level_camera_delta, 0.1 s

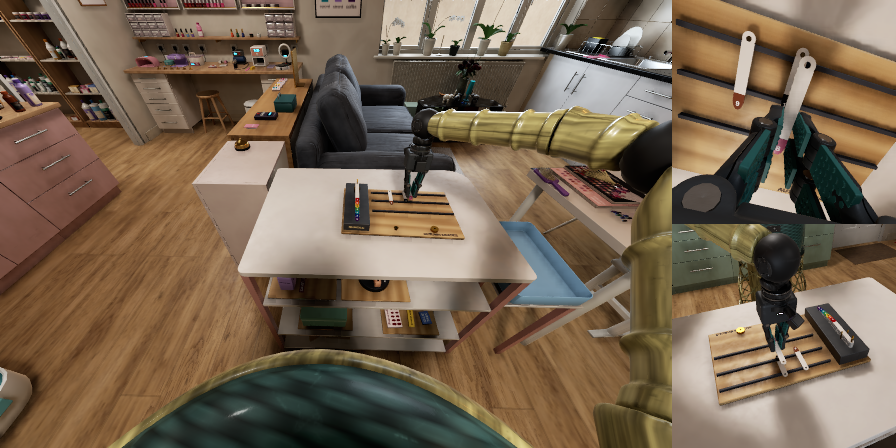R 278 497 679, 0 99 -13, 100 -1 -6, 13. Camera 578, 0 70 71, 100 0 0

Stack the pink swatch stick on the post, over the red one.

R448489501500500500494
